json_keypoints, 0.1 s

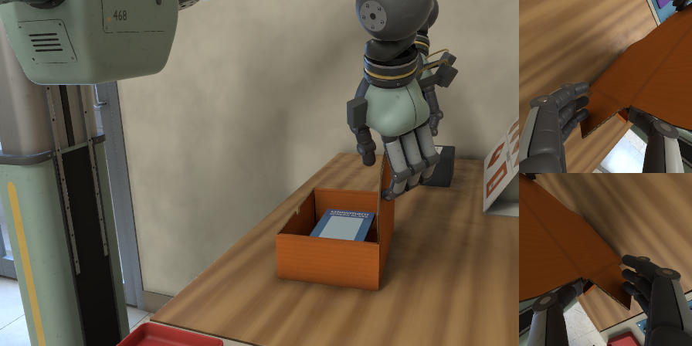R 579 -108 949, -7 44 -90, 73 -59 -34, 49, tips 0 -35 145, 23 33 147, 0 33 147, -23 33 147. L 576 134 950, -4 -44 -90, -69 -63 35, 50, tips 0 35 145, 23 -33 146, 0 -33 146, -23 -33 146. Base. Camera 662 -759 1135, -37 89 -28, 93 37 -5
{"right": {"points": [587.8, -160.4, 1056.9, 553.5, -87.7, 961.2, 604.6, -128.4, 937.3], "thumb": [0.0, -34.6, 145.1], "index": [23.0, 32.7, 146.7], "middle": [0.0, 32.5, 146.7], "ring": [-23.0, 33.0, 146.6]}, "left": {"points": [580.6, 187.2, 1056.9, 551.5, 112.0, 961.6, 599.7, 155.9, 937.5], "thumb": [0.0, 34.6, 145.0], "index": [23.0, -32.7, 146.2], "middle": [0.0, -32.6, 146.5], "ring": [-23.0, -32.7, 146.4]}, "base": [0.0, 0.0, 0.000]}

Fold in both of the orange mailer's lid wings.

{"right": {"points": [582.1, -155.2, 1055.9, 557.9, -78.6, 960.2, 599.8, -128.6, 935.1], "thumb": [0.0, -35.0, 145.2], "index": [23.0, 32.9, 146.7], "middle": [0.0, 32.8, 146.7], "ring": [-23.0, 32.8, 146.6]}, "left": {"points": [575.3, 181.9, 1056.3, 556.4, 103.9, 960.4, 594.9, 156.5, 935.5], "thumb": [0.0, 35.5, 145.2], "index": [23.0, -32.1, 146.4], "middle": [0.0, -32.7, 146.7], "ring": [-23.0, -32.7, 146.7]}, "base": [0.1, 0.0, 0.000]}
